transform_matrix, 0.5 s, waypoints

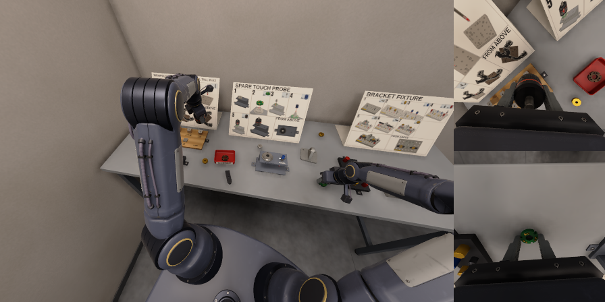R 535 -274 17, 33 9 -94, -26 97 0, 36. L 575 388 181, 33 13 -93, -53 -80 -29, 52. Base. Camera 45 28 666, 59 23 -77, 37 -93 0
right matrix: -0.908 -0.261 0.329 0.535 -0.246 0.965 0.089 -0.274 -0.340 0.000 -0.940 0.017; gripper: 0.036
left matrix: 0.782 -0.528 0.332 0.575 -0.592 -0.796 0.126 0.388 0.198 -0.295 -0.935 0.181; gripper: 0.052
base: 0.000 0.000 0.000

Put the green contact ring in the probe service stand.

right matrix: -0.908 -0.260 0.328 0.535 -0.245 0.966 0.089 -0.275 -0.340 0.001 -0.941 0.041; gripper: 0.025
left matrix: 0.782 -0.528 0.332 0.575 -0.591 -0.797 0.125 0.389 0.198 -0.294 -0.935 0.181; gripper: 0.042
base: 0.000 0.000 -0.001
